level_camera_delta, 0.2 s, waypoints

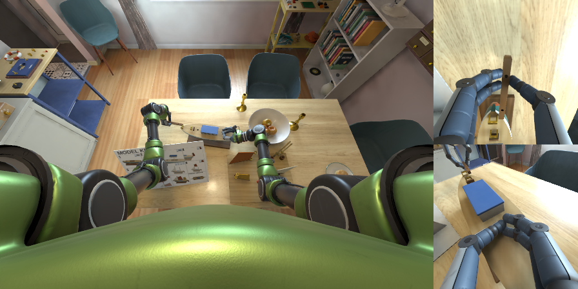R 51 839 466, -67 49 55, 63 0 77, 0, tips 0 -8 144, 12 4 146, -12 0 142. L -327 846 548, 1 100 4, 21 -4 98, 6, tips 0 11 145, 12 -12 146, -12 -12 146. Base. Head 0 66. Camera 1732, 0 91 41, 100 0 0

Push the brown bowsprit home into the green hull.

R503509497498500499500t500501499i500500500m500508504 L499501494500498501494t500469481i500524488m500526487 B500500500
